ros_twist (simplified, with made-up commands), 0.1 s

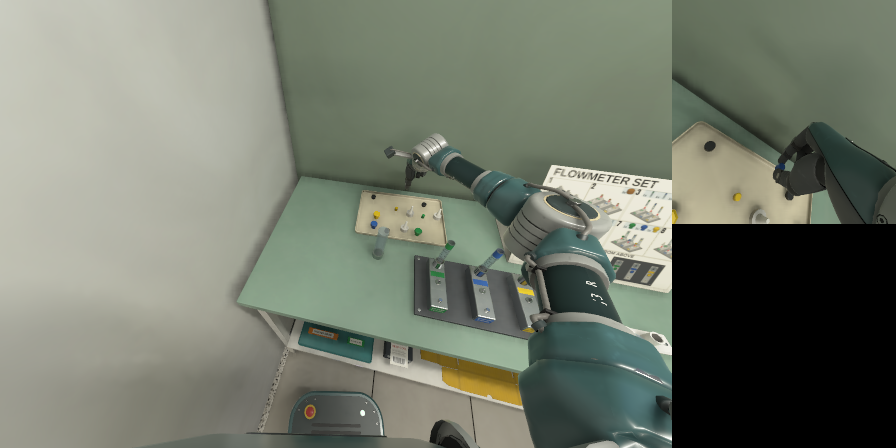R 762 -246 952, 0 -1 -100, 98 -21 0, 0, tips 15 37 125, 16 59 125, 7 44 67, -10 41 60, -21 40 54. Base. Camera 132 -3 1477, 64 1 -77, 2 -100 0

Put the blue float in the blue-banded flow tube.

twist: {linear: {x: 0.000, y: 0.000, z: 0.000}, angular: {x: 0.00, y: 0.00, z: 0.00}}
gripper: {position: 0.000}
thumb: {thumb_x: 0.000, thumb_y: 0.000, thumb_z: 0.000}
index: {index_x: 0.000, index_y: 0.000, index_z: 0.000}
middle: {middle_x: 0.000, middle_y: 0.000, middle_z: 0.000}
ring: {ring_x: 0.000, ring_y: 0.000, ring_z: 0.000}
little: {little_x: 0.000, little_y: 0.000, little_z: 0.000}
cmd_vel: {linear: {x: -0.001, y: 0.000}, angular: {z: -0.03}}
